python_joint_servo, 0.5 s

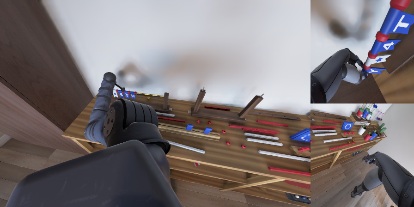R joints 72 48 -49 121 -121 102 -124, 511 -201 1177, 0 0 -100, 100 0 0, 96, tips 15 -12 123, 21 106 124, 4 106 125, -13 107 122, -28 104 102. L joints -37 28 85 92 14 -71 -23, -47 812 981, -59 27 -76, -50 -86 8, 5, tips 16 -33 124, 16 -60 125, 7 -44 66, -10 -41 59, -22 -41 53. Torso joints 775. Base. Head 70 46. Camera 78 76 1487, 24 65 -72, 94 -34 0
right.servo_j([1.260, 0.838, -0.851, 2.113, -2.118, 1.789, -2.156])
right.gripper.move(0.096)
right.move_thumb(0.015, -0.012, 0.123)
right.move_index(0.021, 0.106, 0.124)
right.move_middle(0.004, 0.106, 0.125)
right.move_ring(-0.013, 0.107, 0.122)
right.move_little(-0.028, 0.104, 0.102)
left.servo_j([-0.652, 0.497, 1.490, 1.610, 0.251, -1.233, -0.397])
left.gripper.move(0.005)
left.move_thumb(0.016, -0.033, 0.124)
left.move_index(0.016, -0.060, 0.125)
left.move_middle(0.007, -0.044, 0.066)
left.move_ring(-0.010, -0.041, 0.059)
left.move_little(-0.022, -0.041, 0.053)
torso.move(0.775)
base.move(0.000, 0.000, 0.000)
head.move(1.222, 0.801)

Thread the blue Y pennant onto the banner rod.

left.servo_j([-0.644, 0.496, 1.478, 1.628, 0.241, -1.249, -0.385])
left.gripper.move(0.000)
left.move_thumb(0.017, -0.038, 0.122)
left.move_index(0.016, -0.054, 0.124)
left.move_ring(-0.011, -0.042, 0.058)
left.move_little(-0.021, -0.040, 0.053)
head.move(1.220, 0.800)
